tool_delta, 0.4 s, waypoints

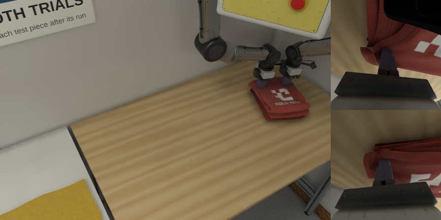R 588 936 1165, 0 100 0, 19 0 -98, 0. L 460 936 1140, 0 100 0, 19 0 -98, 0. Base. Camera 998, 0 70 72, 100 0 0

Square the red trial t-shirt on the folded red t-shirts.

R500500489500500500501 L499499489500500500501 B500500500
